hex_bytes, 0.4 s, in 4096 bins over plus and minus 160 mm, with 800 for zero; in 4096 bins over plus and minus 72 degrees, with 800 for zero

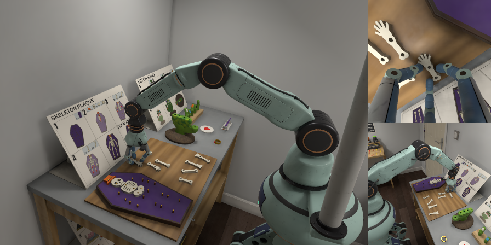R -140 671 879, 0 100 -1, -100 0 8, 31, tips 0 -24 147, 20 12 147, -20 12 146. Base. Camera 695, 5 47 88, 99 -11 0

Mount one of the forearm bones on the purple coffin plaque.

8017FF8078027FC800E248008677FB7BA7DA7F784D7D47FF800800800
